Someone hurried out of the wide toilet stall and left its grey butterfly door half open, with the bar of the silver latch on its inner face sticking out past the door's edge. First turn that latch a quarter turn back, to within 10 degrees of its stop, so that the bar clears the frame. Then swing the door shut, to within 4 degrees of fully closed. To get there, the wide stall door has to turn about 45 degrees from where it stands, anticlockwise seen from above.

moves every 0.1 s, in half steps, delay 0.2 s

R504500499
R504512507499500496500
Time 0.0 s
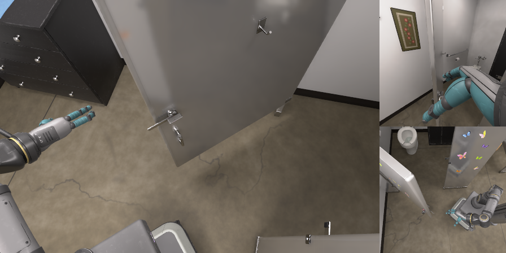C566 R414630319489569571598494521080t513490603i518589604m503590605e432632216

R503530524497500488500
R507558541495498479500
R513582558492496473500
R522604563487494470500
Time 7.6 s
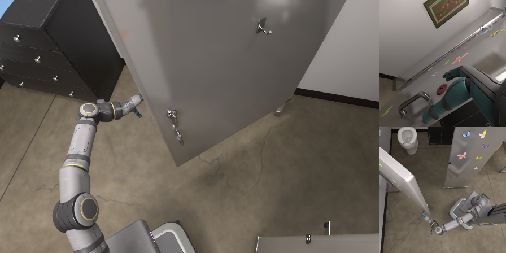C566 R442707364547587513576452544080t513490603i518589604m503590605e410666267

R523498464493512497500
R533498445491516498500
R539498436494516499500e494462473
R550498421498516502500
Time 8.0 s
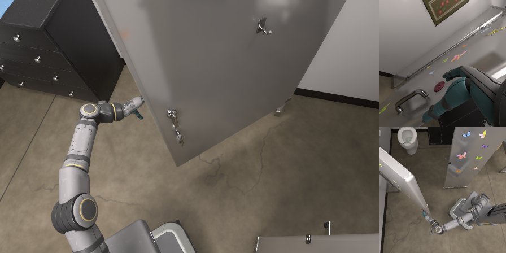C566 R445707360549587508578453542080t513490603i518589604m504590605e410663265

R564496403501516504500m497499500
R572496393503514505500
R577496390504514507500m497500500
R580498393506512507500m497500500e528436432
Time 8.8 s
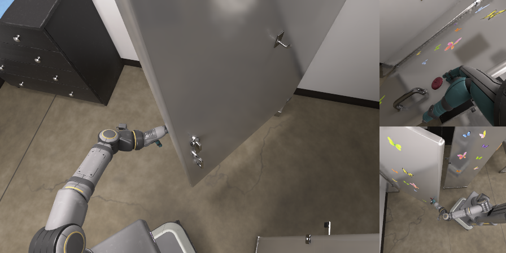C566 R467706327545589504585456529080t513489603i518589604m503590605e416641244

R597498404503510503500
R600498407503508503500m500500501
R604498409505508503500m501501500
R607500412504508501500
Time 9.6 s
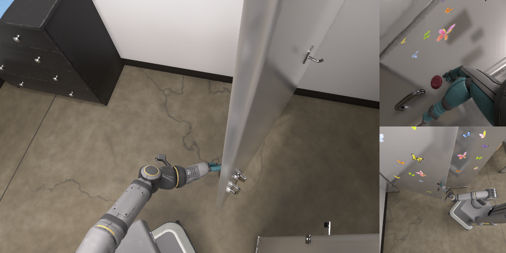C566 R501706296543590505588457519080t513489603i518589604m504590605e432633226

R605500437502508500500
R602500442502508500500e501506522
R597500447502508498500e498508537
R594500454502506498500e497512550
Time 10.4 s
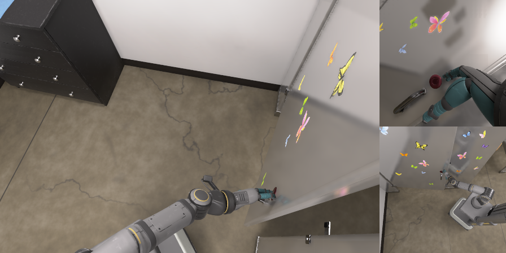C566 R537706277544590503589456510080t513489603i518589604m503590605e435635235

R570500474501506496500
R563500478499506496500
R557502481499506496500
R552500484500506498500
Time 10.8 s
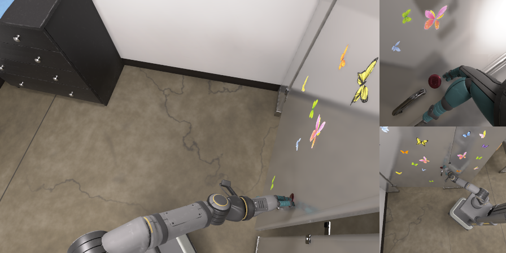C566 R547706273546589501589454507080t513489603i518589604m503590605e438639243

R548500487
R541500489502504498500
R535500490502504498500
R529500491500506498500
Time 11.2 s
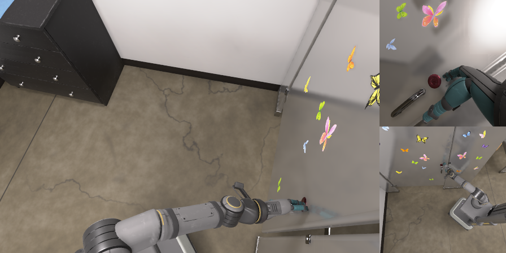C566 R555707270546589500588454504080t513489603i518589604m503590605e442643248

R523498495
R516498496
hold
hold
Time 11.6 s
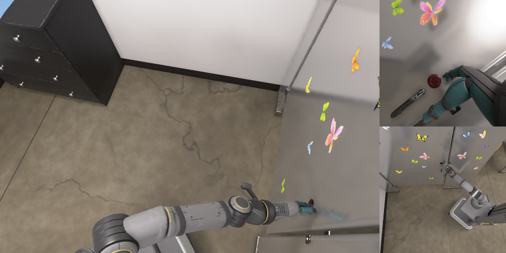C566 R559707269547588498588453502080t513489603i518589604m503590605e445645250

hold
R484498502
R466496504502500500500
R440490507502500502500
R426490507
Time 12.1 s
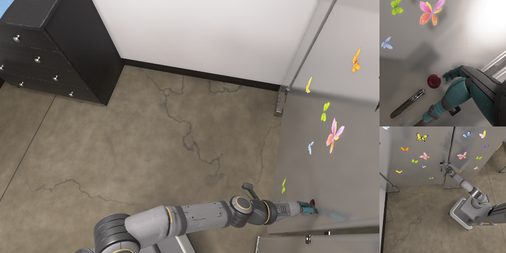C566 R559706270547588498588453502080t513489603i518589604m503590605e443644249

R416488509503498503500
R415490507503498503500
R428492506
R444496505
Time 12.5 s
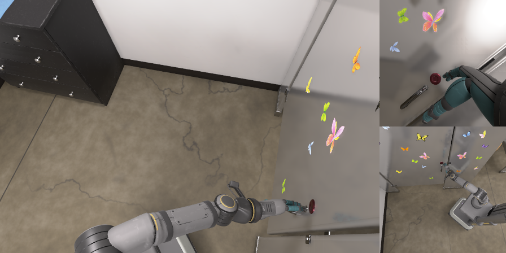C566 R546704271547588500588453502080t513489603i518589604m503590605e437637239

R468498503500500502500
hold
hold
hold
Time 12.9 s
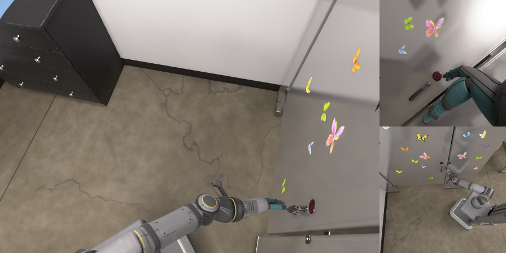C566 R536704272546589501589454502080t513489603i518589604m503590605e435634231

hold
hold
hold
hold
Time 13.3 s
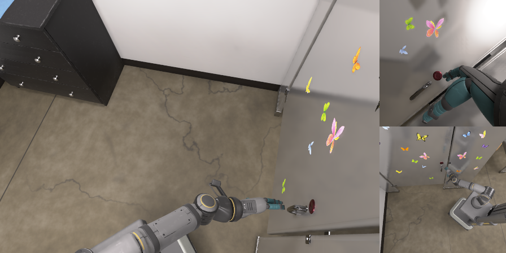C566 R536704272545589501589455502080t513489603i518589604m503590605e435634231

hold
hold
hold
hold
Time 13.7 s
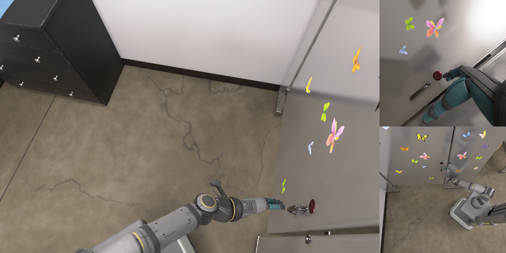C566 R536704272545589501589455502080t513489603i518589604m503590605e435634231

done
